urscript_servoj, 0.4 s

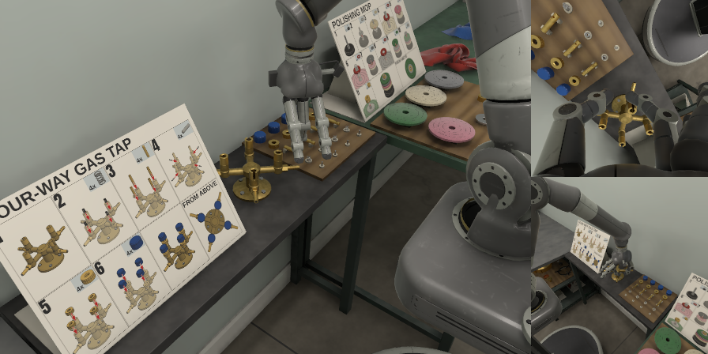R joints 23 21 10 112 -20 55 -166, 537 -121 137, 0 0 -100, -78 63 0, 20, tips 0 -23 176, 30 125 157, 0 21 178, -30 125 157. Torso joints 699. Base. Camera 8 666 727, 49 -62 -61, -79 -62 0
servoj([0.3953, 0.3743, 0.1731, 1.9491, -0.3408, 0.9609, -2.8966])
rq_move(221)
set_thumb([0.000, -0.023, 0.176])
set_index([0.030, 0.125, 0.157])
set_middle([0.000, 0.021, 0.178])
set_ring([-0.030, 0.125, 0.157])
set_torso([0.699])
set_base([0.000, 0.000, 0.0000])

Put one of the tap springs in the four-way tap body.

servoj([0.5198, 0.4546, 0.1961, 1.9220, -0.3593, 0.9001, -2.9583])
rq_move(222)
set_index([0.030, 0.125, 0.156])
set_ring([-0.030, 0.125, 0.156])
set_base([0.000, 0.000, -0.0005])
